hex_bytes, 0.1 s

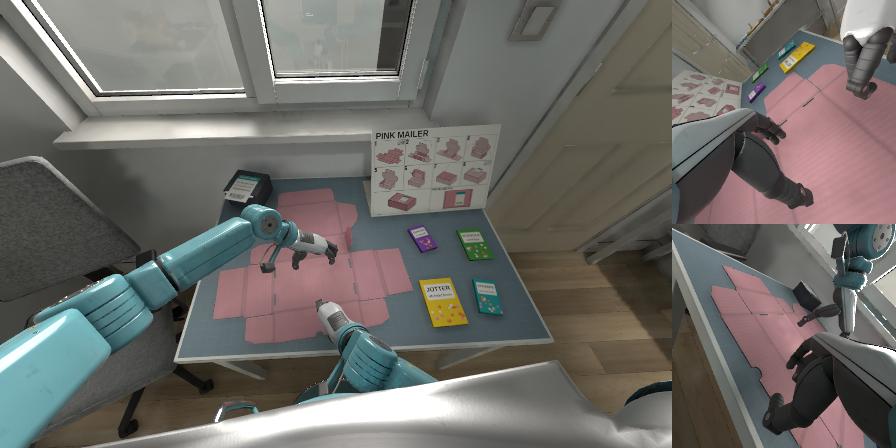R -12 629 159, -1 100 9, -48 -8 87, 27, tips 16 17 107, 16 76 108, 6 43 74. L -62 611 325, -4 100 -1, -97 -4 -23, 83, tips 15 2 124, 21 -96 125, 4 -96 125. Base. Camera 654, 0 80 60, 100 0 0

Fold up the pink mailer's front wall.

800800800800800800B6F8008008008008008008008008008017FA8048008008002428008008008008008008008008007FC80A7FD
